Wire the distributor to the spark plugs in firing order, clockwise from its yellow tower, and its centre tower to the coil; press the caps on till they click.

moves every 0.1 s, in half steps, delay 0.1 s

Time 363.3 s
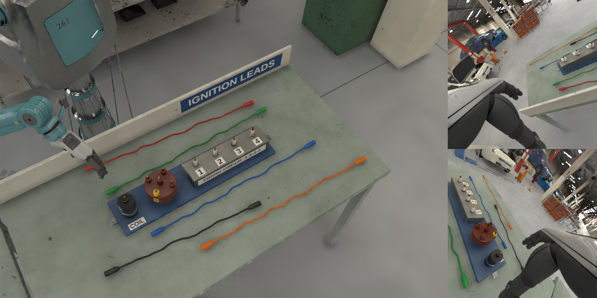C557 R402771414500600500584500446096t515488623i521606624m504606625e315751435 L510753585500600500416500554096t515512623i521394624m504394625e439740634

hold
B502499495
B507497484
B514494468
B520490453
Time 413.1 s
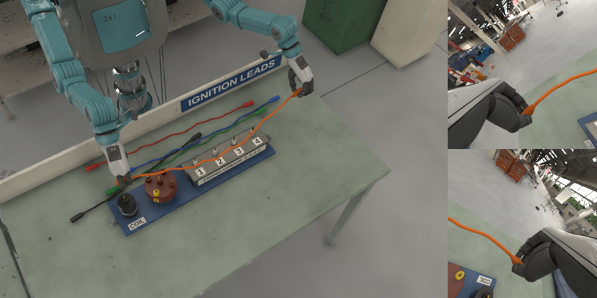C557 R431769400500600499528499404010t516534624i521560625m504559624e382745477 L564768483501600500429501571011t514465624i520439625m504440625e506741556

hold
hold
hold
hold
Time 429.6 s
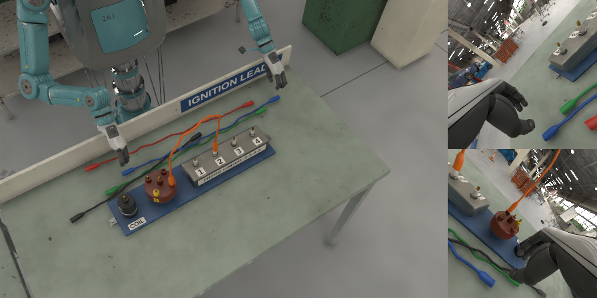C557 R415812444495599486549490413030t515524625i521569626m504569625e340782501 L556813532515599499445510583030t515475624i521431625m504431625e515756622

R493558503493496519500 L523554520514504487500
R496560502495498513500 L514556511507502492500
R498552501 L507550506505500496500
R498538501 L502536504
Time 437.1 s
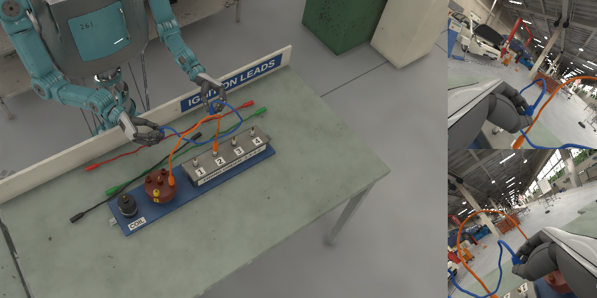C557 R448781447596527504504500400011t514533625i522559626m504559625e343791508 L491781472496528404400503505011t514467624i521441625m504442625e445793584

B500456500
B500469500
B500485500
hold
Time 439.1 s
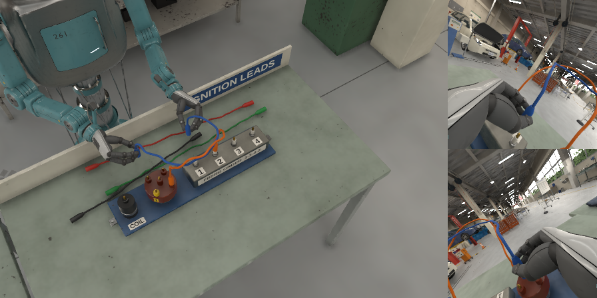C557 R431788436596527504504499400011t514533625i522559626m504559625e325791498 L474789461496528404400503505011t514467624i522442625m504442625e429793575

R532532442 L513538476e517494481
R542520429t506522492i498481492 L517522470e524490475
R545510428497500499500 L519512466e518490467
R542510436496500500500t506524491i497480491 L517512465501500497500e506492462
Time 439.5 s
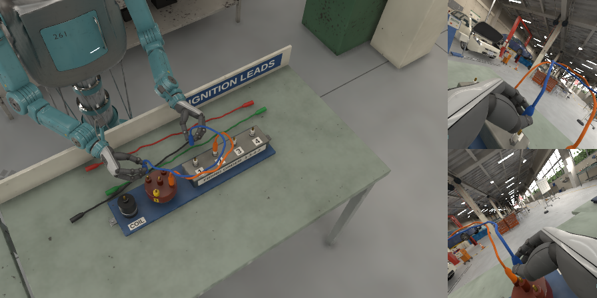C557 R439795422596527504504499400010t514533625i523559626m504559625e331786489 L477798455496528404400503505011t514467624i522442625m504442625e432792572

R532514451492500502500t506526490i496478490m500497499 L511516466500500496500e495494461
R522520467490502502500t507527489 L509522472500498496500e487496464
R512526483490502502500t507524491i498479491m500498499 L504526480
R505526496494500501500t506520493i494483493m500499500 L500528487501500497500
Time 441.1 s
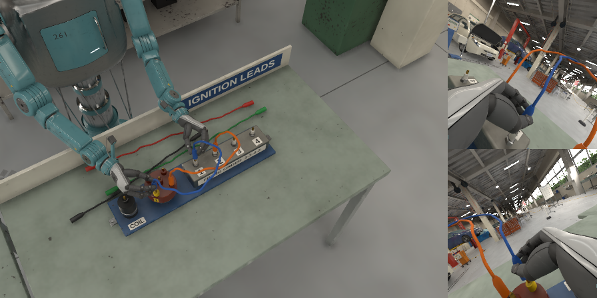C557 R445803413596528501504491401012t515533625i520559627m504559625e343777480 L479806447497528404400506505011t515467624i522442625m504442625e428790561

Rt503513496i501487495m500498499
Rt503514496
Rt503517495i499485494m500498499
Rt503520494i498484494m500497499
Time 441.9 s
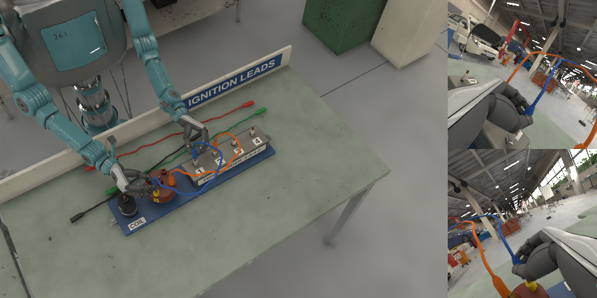C557 R445803413596528501504491401011t514533625i523559626m504558625e343777480 L479806447497528404400506505011t515467624i522442625m504442625e428790561

Rt504522492i497483493m500496498
hold
hold
Ri499482493
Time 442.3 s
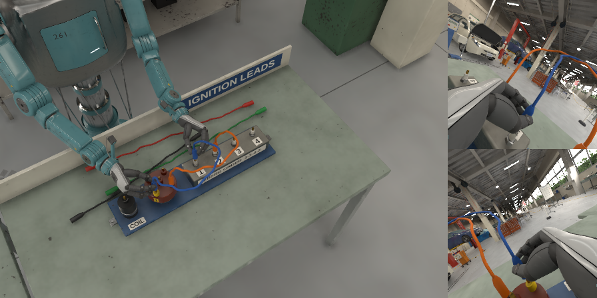C557 R445803413596528501504491401010t514533625i521559626m504558624e343777480 L479806447497528404400506505011t515467624i522442625m504442625e428790561

hold
Rt505523492
hold
hold
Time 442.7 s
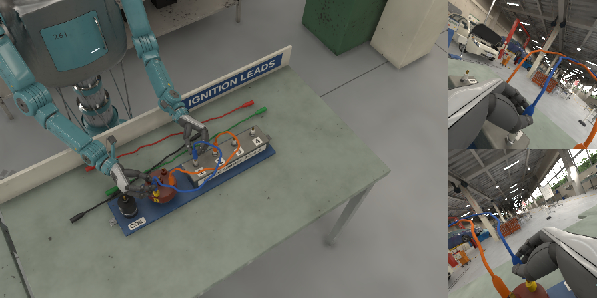C557 R445803413596528501504491401010t514533625i522559626m504558624e343777480 L479806447497528404400506505011t515467624i522442625m504442625e428790561

R500500500498500501500
R503500501496500500500
R501502502492500497500t504522492 L500500500502500499500
R500504500491500495500 L501502502504500500500
R500506500492500497500 L502506499504500500500
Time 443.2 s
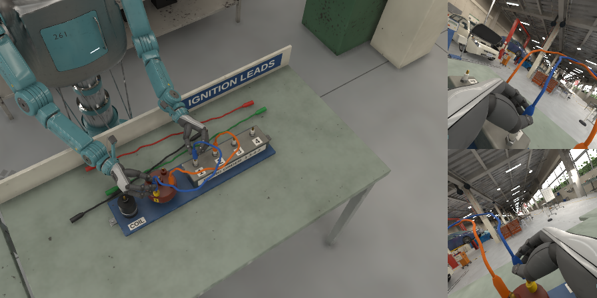C557 R445803413596527500504487401010t514533625i522559626m504558624e344777480 L479806447498529404400507505011t515467624i522442625m504442625e428790561

R501508502493500499500 L500508500
R500510500 L500510500
R500510500 L500512500
R500508500 L500510500i498516493
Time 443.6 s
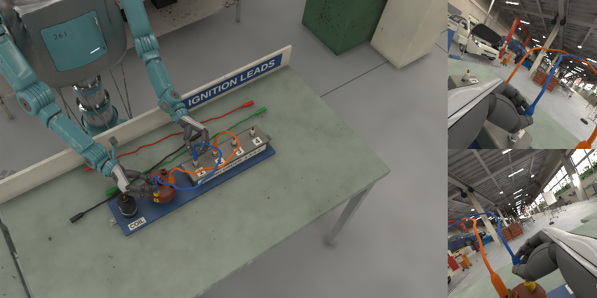C557 R445805413597526499504483402010t514533625i522559626m504558624e346776481 L480808447497530405400506505011t515467624i522441625m504442625e429790561

R500508500500500500500
L500504500502500499500
hold
hold
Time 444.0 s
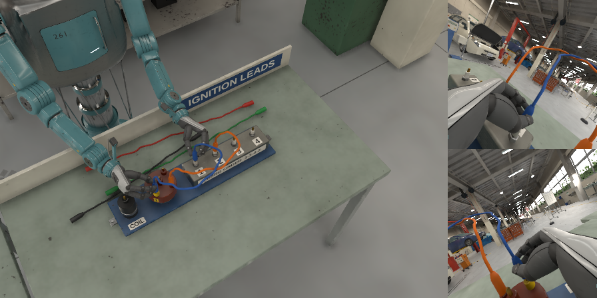C557 R445806413597525499504483402010t514533625i522559626m504558624e347775480 L479809447497531405400507505010t516467624i521441625m504442625e428790560

R499504498t504526490i498479491m501495498 L500504500t503468486i498521491m501509496
R500506500t506537483i497472486m501491496 L500506500t505460478i498527486m501513494
R500510500t507543476i496467482m501489494 L500510500t505457476i500529485m501514493
R500514500t507545474i495466480m500489494 L496516500t505458476
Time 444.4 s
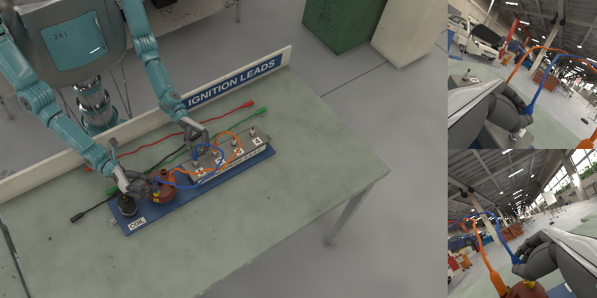C557 R445806413597525499504483402009t515533625i524558626m504557624e347775480 L480809447498531405400507505010t516467624i517441625m505443625e428790560

R501518502 L496520500501500502500m500513494
R500524504 L495524498e490500494
R501530506 L495526498e490500494
R501534506 L492532497e488500493
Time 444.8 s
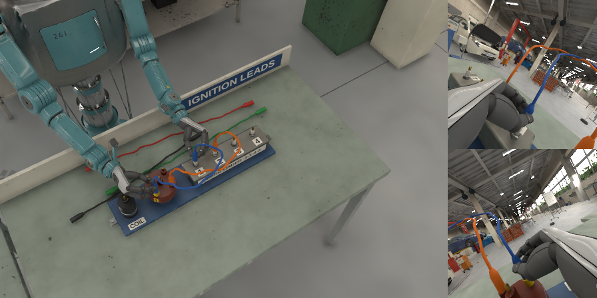C557 R445808414597524499503482402008t514535624i522559626m503558624e349773480 L479811448498530405400507505009t518466624i521441625m506442625e426790559

R501536506 L490534498t502460477i498530483e486500493
R500538509i497467482m502488494 L490532498t504459476i498529485m499515492e488500494
R500538509 L490534498e492502497
R500538509 L490534498e496502500
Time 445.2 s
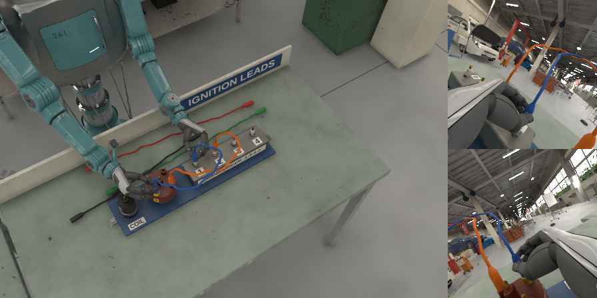C557 R445809414597523498503481402008t516536624i522561627m504558624e352770478 L479812448498529404400508504009t518465623i522440625m506442625e425790558

L490534498e496502500
hold
hold
hold
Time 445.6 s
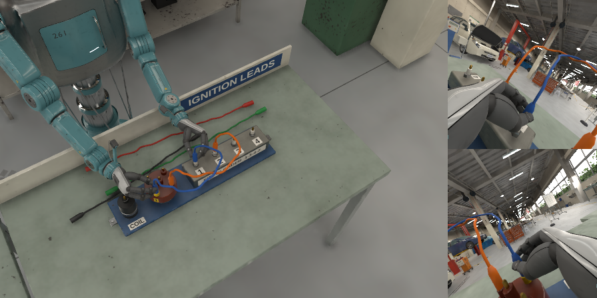C557 R445809414597523498503480402008t518538623i524562627m505559624e354768478 L479813448499529404400508504009t519464623i522439626m506441625e425790557

hold
R502532508 L493530499
R503528505 L495528498
R502520504 L496520497e516502510
R501514502 L499512498e522500514
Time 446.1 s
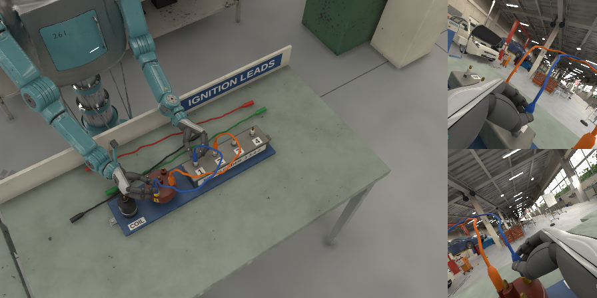C557 R445809414597523498503481402008t518537623i524562627m505559624e353769478 L479812448498529404400508504009t519464623i522440626m506441625e426790558

R502506499 L502506499e521500512
R501500497 L504500498e517498507
R503498496 L504498498e513498505
R503496496e494498492 L504496498e508498503
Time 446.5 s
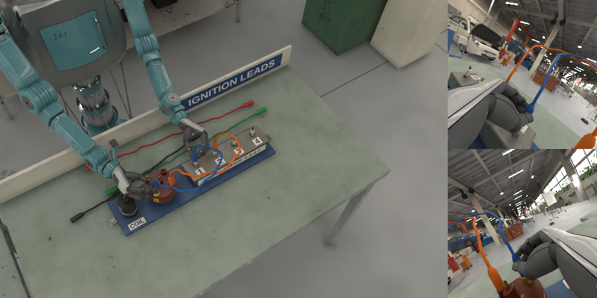C557 R445809413597525499503482402008t517537624i523562627m505559624e349773480 L479812448498531405400507505009t518465623i522440625m506442625e430790560

R501496497 Le505498502
hold
hold
Rt504533484i497473488m500490496 Lt503468485i498522490m499511495
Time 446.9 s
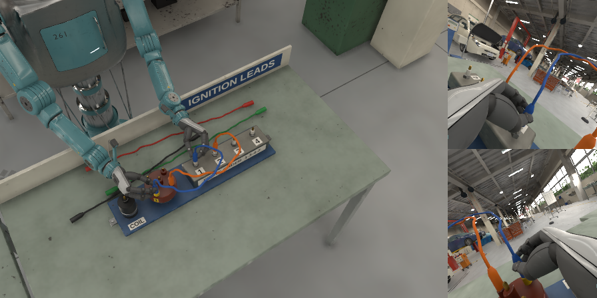C557 R445808413597526499504483402008t516537624i523561627m505559624e348774479 L479812448497531405400506505009t517465623i521440625m506442625e431790561

Rt501512496i499490497m500497499 Lt501488496i499508497m499504498
Rt500499500i501500500m500501500 Lt500501500i501500500m500499500
Ri501501500 Li502499500
Rt500500499i500502500m500502500 Lt501500499i501498500m501498500
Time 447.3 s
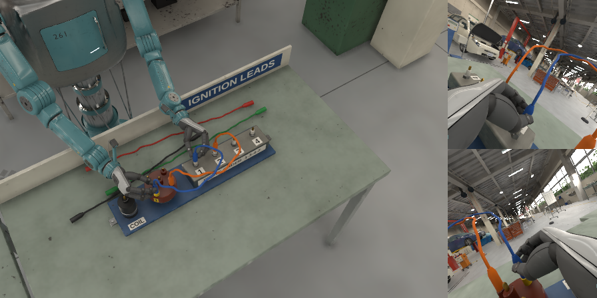C557 R445808413597526499504483402011t516534624i523562627m505559624e348774479 L479812447497531405400506505012t516467624i520440625m505442625e431790561

Rt501500499i500503500m500503500 Lt501500499i500497500m501497500
Rt501495499i500506499m500507500 Lt500503500i500495500m501495500
Rt500495500i499503499m500507501 Li500497500m499495500
Ri499501499m499504501 Lt499503501i500499500
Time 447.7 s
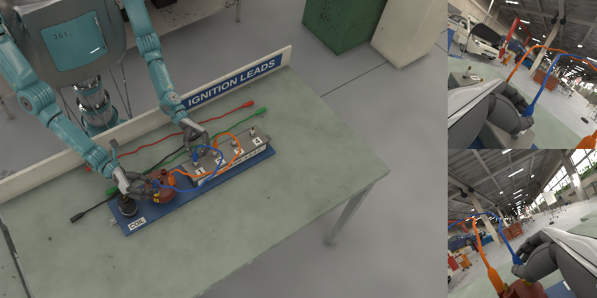C557 R445808413597526499504483402017t516532624i523565627m505563624e348774479 L480811447497531405400506505018t517470624i521436625m506438625e431790561

Rt499499501i499498500m499500501 Lt499501501
Rt499499501i499500500 Lt499501501i500499500m499498501
R496500500 L498500505t499500500
R489496501 L498496510
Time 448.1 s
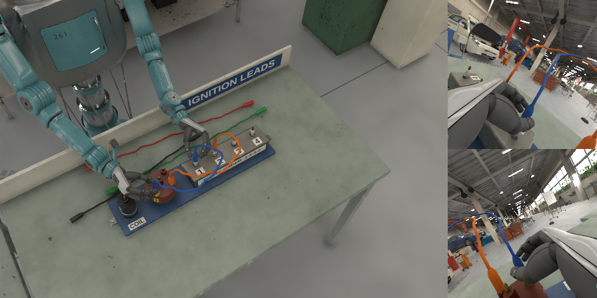C557 R445808413597526499504483402023t515527625i521566626m504566625e348773479 L480811447497531405400506505023t515472625i521434625m505434625e431790561

R479490501 L500490518
R472484502m500501500 L501482526
R461476507 L497470537
R455466517 L494462543t500503500i500498500m500498500
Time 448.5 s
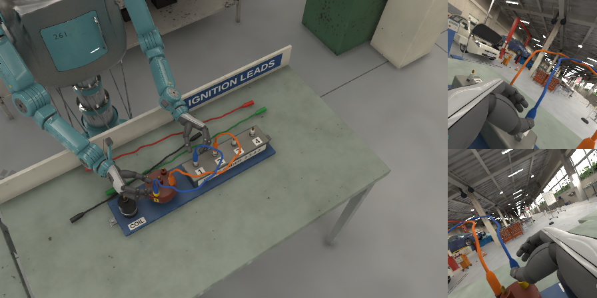C557 R441805413597526499504483402024t515527625i521567626m504566625e341778480 L479808452497531405400506505024t515472624i521434625m504434626e433791565

R452462534 L490456545504500498500i500497500m500497500
R452462547t500498500i500502500m500502500 L488456544507502497500t500503500
R451468559498500501500t500497500i500503500m500503500 L487468542513506494500e542488551
R450476562499498503500m500502500 L490480536515508490500e549482543
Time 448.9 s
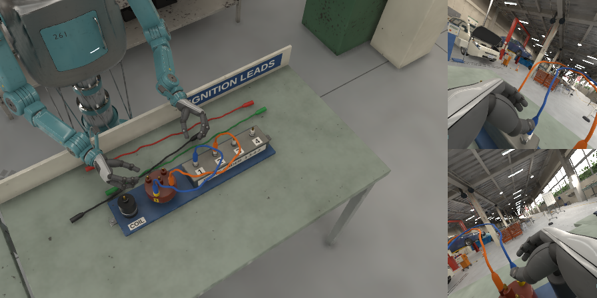C557 R430798421596526499504483402026t515526625i521568626m504568625e328787488 L477800461497535406400508506029t515475624i521431625m504431626e438791577

R452484547498498510500 L497492526521510488500e553478532
R455492526495496518500 L502500519527512487500
R459498502491494524500 L505502515531512485500
R461502483490492529500 L506504517531512485500
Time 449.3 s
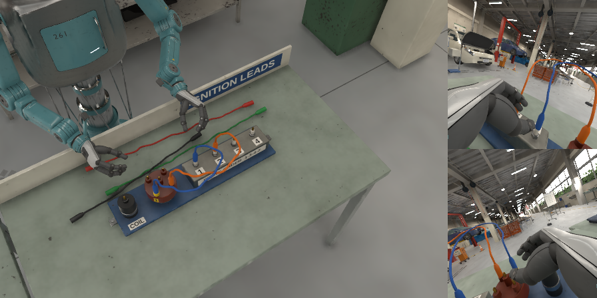C557 R420796429593536500507481402030t515524625i521569626m504569625e317792497 L476799467494551414402515515030t515476624i521431625m504431626e449786584

R461502474489492534500 L504504518529512486500
R462504472490492536500 L506504517529514486500
R463506473490492536500 L505504515531514485500
R462506472489492536500 L505504515531512485500
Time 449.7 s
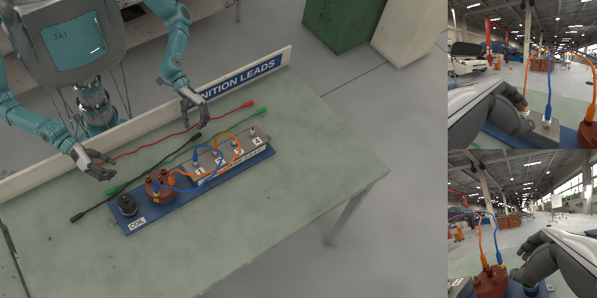C557 R412797425584555501516477404030t515524625i521570626m504569625e307788487 L477800471493566425405520526030t515476624i521431625m504431626e459780586

R462506472489492536500 L503504516531512485500
R462504472490492536500 L503504516529512486500
R463504473490494536500 L503504516529512486500
R463506473490494536500 L503504516531512485500e528472489
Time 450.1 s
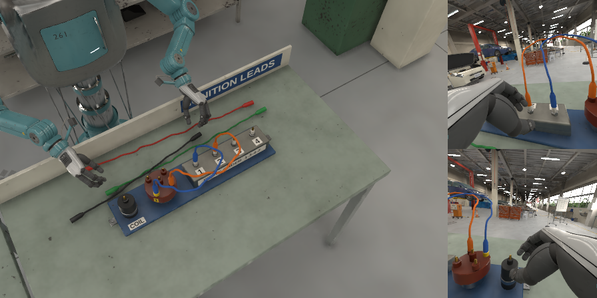C557 R403799418564577500529475408030t515524625i521570626m504569625e301781476 L478802475496583445411523540030t515476624i521431625m504431626e466774585

R463506473490492536500 L505504515531512485500e527472487
R462508472490492536500 L505506515529512486500
R465510472490492536500 L502508514529512486500
R465510472488492535500 L502510514531512485500
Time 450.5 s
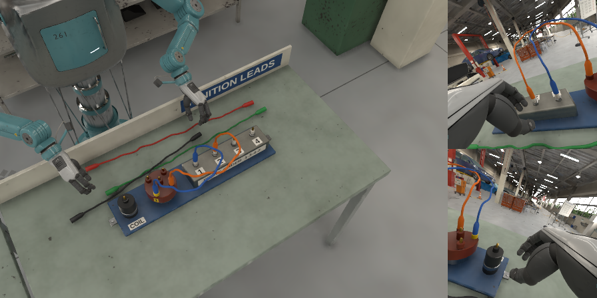C557 R394801412542591496540477411030t515524625i521570626m504569625e298774468 L479804480501593464418521553030t515476624i521431625m504431626e471769583

R463514473488492535500 L503516516531512485500
R463520473490494536500 L502520514529512486500
R466526474490494536500 L502524514529512486500
R465532472489492536500 L502528514531512485500
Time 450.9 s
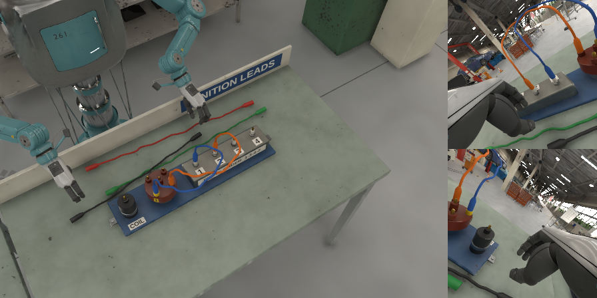C557 R385805407518598490550482415030t515524625i521570626m504569625e298770463 L480807483509598485425517564030t515476624i521431625m504431626e473767580

R464538475490492536500 L502532514529512486500
R466540476491494533500 L500534513527512487500
R471548481491494528500 L502542513523510489500
R479554483493496523500 L501550511518508491500
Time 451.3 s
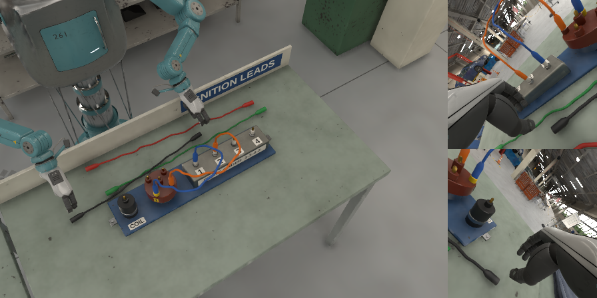C557 R377813401494598484558490419030t515524625i521570626m504569625e299767461 L481814487519598504433510573030t515476624i521431625m504431626e473767576

R486560489496498515500 L501554506510504493500
R493556494497498508500 L500552504505502496500e490510494
R495546498 L498542501502502499500
R497530499 L500528500
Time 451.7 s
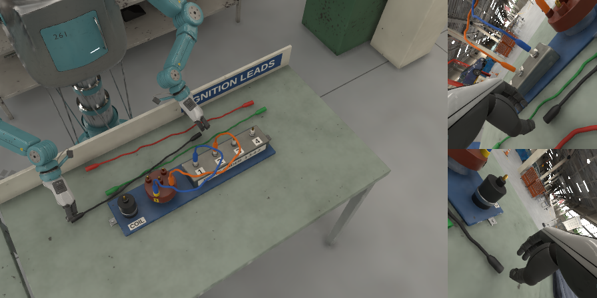C557 R374825399485597480560493420030t515524625i521570626m504569625e303769462 L481825489523597510435507576030t515476624i521431625m504431626e470769574

R501516502 L500516500
hold
hold
hold
R501506502 L496506497
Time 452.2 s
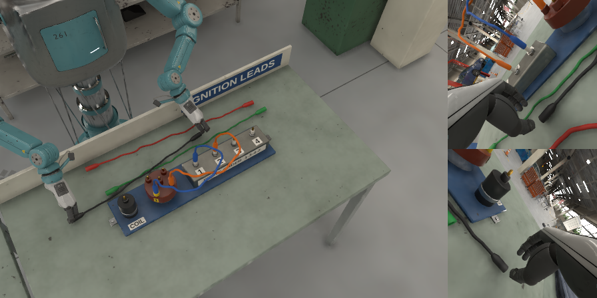C557 R374828399485597480560493421030t515524625i521570626m504569625e303771463 L481828489523597510436507576030t515476624i521431625m504431626e470770574

R505514502 L493514494
R510526506 L487524491
R513534509500502500500t500505500i500496500m500497500 L483532488t500496500i500503500m500503500
R514540511t500507500i500493500m500495500 L483538488t500494500i500505500m500506500
